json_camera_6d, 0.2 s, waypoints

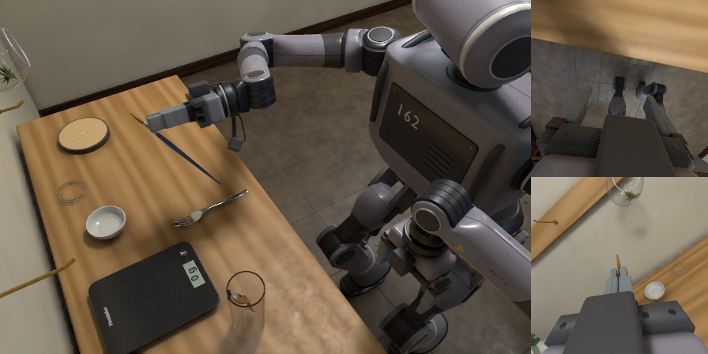R -204 -100 778, -92 33 -21, -33 -34 88, 5. L 240 180 732, 0 66 75, -50 -64 58, 94. Camera 787, 0 -66 -75
{"right": {"position": [-0.204, -0.100, 0.778], "rotation": [-0.213, -0.880, -0.424, -0.326, -0.345, 0.880], "gripper": 0.005}, "left": {"position": [0.240, 0.180, 0.732], "rotation": [-0.864, 0.378, -0.333, -0.504, -0.644, 0.576], "gripper": 0.094}}

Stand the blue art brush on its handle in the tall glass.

{"right": {"position": [-0.154, -0.067, 0.695], "rotation": [-0.068, -0.899, -0.433, -0.554, -0.327, 0.765], "gripper": 0.000}, "left": {"position": [0.240, 0.179, 0.732], "rotation": [-0.864, 0.379, -0.332, -0.504, -0.644, 0.575], "gripper": 0.094}}
